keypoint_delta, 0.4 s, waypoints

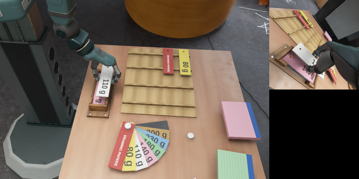R -101 675 627, -3 99 -14, 100 2 -6, 39, tips 15 20 124, 21 73 125, 4 74 126. Base. Camera 1583, 1 76 65, 100 -1 0

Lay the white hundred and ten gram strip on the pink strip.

R496502500513500498484500501t501516497i500489498m500493498 B500500500
